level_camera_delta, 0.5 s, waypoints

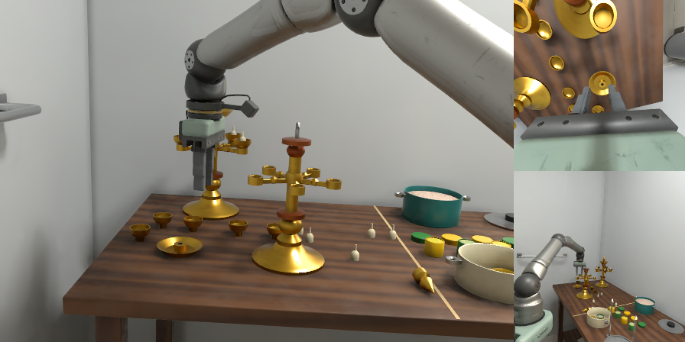R -89 231 886, 1 100 0, -22 0 -97, 34. Base. Camera 376, 1 23 97, 100 -5 0

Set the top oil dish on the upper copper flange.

R458596503500502500500 B500500500
